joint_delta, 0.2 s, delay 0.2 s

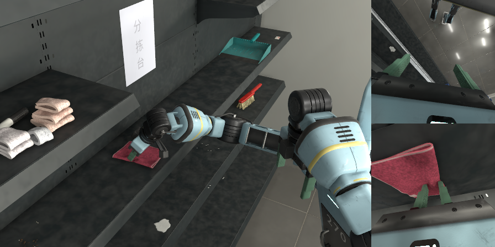R joints 102 51 -59 72 -131 96 -125, 631 -514 1138, 38 -37 -85, 70 71 1, 26. L joints 149 1 -73 80 -50 110 -87, 293 -56 1348, 0 0 -100, 0 100 0, 110. Torso joints 470. Camera 735 515 1949, -23 -80 -55, -96 27 1

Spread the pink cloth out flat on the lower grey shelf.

R498501501497505498499482 L500499500498500501499500
